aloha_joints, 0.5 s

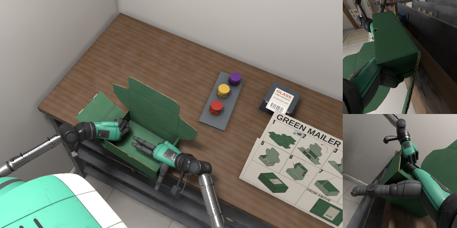R joints 36 26 -46 90 85 -53 -59, 462 40 9, 8 38 -92, 8 92 39, 96, tips 104 -12 77, 27 146 94, 4 156 100, -9 28 83, -16 31 74. L joints 3 49 -16 111 75 -26 -103, 522 209 42, 87 1 -49, -2 100 -1, 0, tips 12 -38 124, 25 -49 125, 7 -51 124, -10 -43 56, -22 -41 51. Torso joints 270. Base. Camera 39 -180 1124, 48 19 -85, 45 -89 5
[0.044, 0.858, -0.275, 1.939, 1.316, -0.458, -1.805, 0.00, 0.012, -0.038, 0.124, 0.025, -0.049, 0.125, 0.007, -0.051, 0.124, -0.010, -0.043, 0.056, -0.022, -0.041, 0.051, 0.620, 0.454, -0.799, 1.575, 1.481, -0.925, -1.033, 1.00, 0.104, -0.012, 0.077, 0.027, 0.146, 0.094, 0.004, 0.156, 0.100, -0.009, 0.028, 0.083, -0.016, 0.031, 0.074, 0.270, 0.000, 0.000, 0.000]

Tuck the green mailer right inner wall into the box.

[0.054, 0.846, -0.294, 1.915, 1.329, -0.433, -1.848, 0.00, 0.018, -0.068, 0.109, 0.019, -0.035, 0.118, 0.005, -0.041, 0.118, -0.011, -0.043, 0.056, -0.022, -0.041, 0.051, 0.677, 0.393, -0.775, 1.410, 1.582, -1.007, -1.178, 1.00, 0.104, -0.012, 0.078, 0.027, 0.146, 0.094, 0.004, 0.157, 0.098, -0.009, 0.025, 0.076, -0.016, 0.029, 0.070, 0.270, 0.000, 0.000, 0.000]
